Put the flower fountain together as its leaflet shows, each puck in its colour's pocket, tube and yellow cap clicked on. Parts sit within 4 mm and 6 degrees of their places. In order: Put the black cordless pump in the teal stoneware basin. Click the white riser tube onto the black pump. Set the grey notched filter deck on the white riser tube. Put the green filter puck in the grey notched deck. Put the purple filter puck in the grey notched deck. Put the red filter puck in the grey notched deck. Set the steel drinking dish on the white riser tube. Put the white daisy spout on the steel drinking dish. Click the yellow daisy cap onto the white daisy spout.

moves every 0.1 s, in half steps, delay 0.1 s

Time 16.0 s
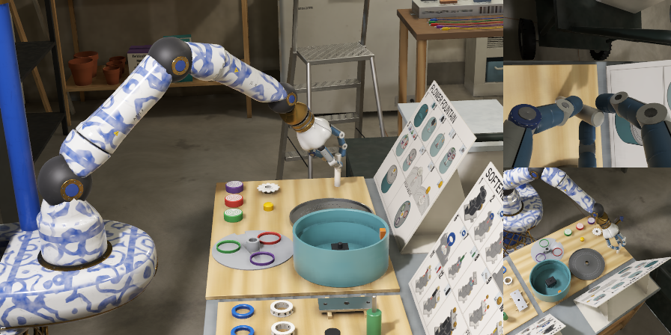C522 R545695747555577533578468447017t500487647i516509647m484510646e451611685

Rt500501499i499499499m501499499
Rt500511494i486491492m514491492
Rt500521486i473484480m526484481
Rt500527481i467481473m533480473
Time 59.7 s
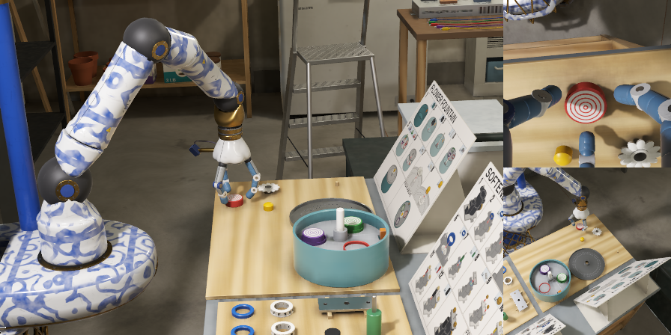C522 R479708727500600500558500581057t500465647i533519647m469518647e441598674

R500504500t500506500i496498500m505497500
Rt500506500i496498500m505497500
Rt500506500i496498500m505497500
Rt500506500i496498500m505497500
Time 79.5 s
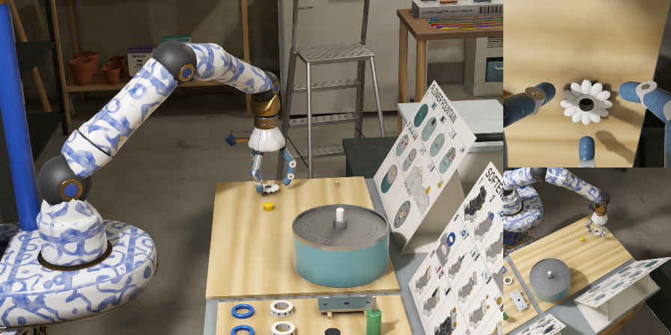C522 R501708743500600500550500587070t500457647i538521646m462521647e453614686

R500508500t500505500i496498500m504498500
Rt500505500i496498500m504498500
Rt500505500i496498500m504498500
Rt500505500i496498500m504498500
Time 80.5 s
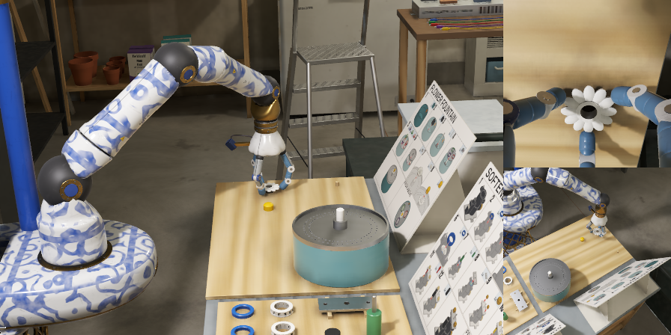C522 R501710743500600500550500587052t500468646i530518646m470518646e453614686

Ri489494497
hold
hold
R503478492
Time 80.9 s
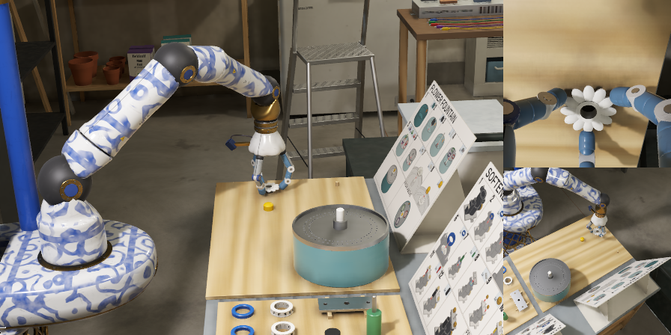C522 R501710743500600500550500587051t500468646i530517646m470517646e453614686

R508456479500502500500
R516442453500504500500
R526440428500506500500
R532444414500508500500
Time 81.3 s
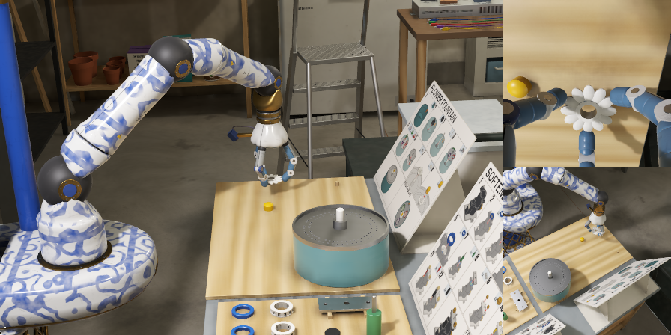C522 R504699733501600500552499585051t500468646i529517646m470517646e451608679

R532448408499508501500
R535452408499510501500
R534454407499510501500
R534458407500510500500
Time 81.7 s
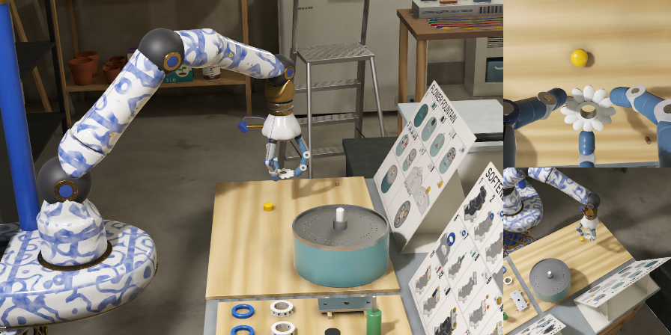C522 R511688713500600500558500582051t500468646i529517646m470517646e448602669

R535458405500512500500
R535460405499512501500
R534462404499512501500
R535462405500512500500
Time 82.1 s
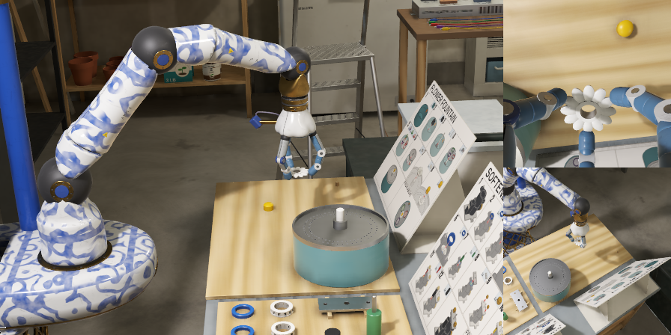C522 R519679693500600500565500576051t500468646i529517646m470517646e446599660

R535462402499512499500
R535464402499512499500
R534466404500510500500
R537468401499510501500t500508497i490493497m511495497
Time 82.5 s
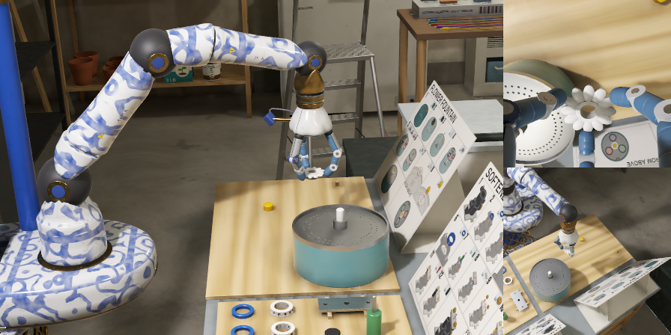C522 R526671672501600500571499571051t500468646i529517646m470517646e447600653

R535470402499510501500e523522463
R537472401499508499500
R535476402499506499500
R527484423500506500500
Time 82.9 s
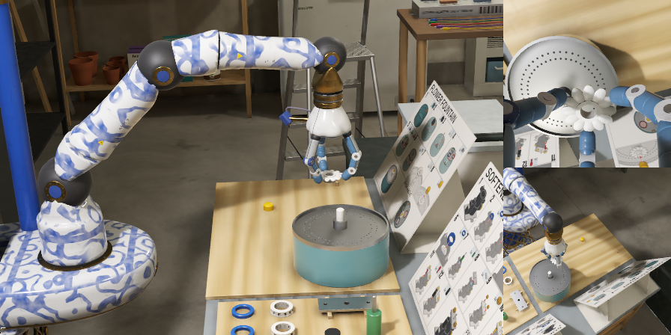C522 R534665650500600500575500566051t500468646i530517646m471518646e452605645

R519492447
R510496472
hold
hold
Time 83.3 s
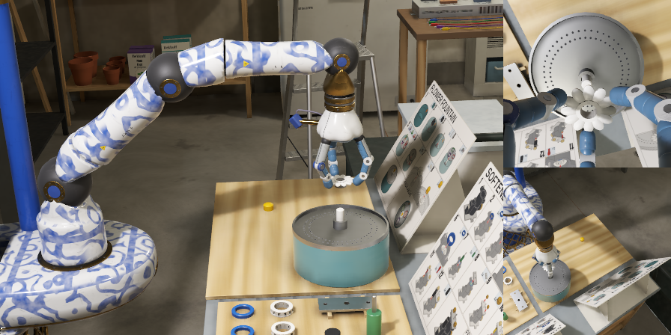C522 R536664643500600500576500565051t500468646i530517646m471518646e455608643

hold
R499516499i489495497m510493497
R499534499499500501500
R499542499
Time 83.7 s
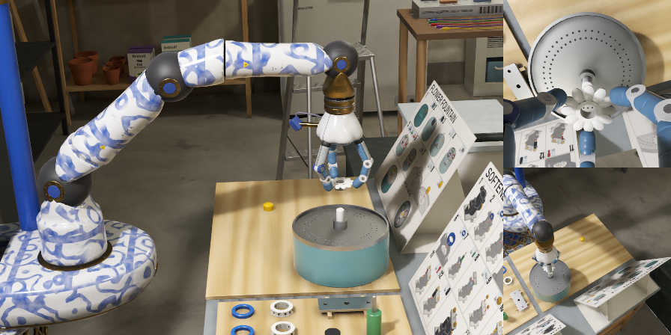C522 R536668643500600500576500565051t500468646i530517646m470517646e455608643

R499542499
R499536499501500501500
R500526500
R500518500
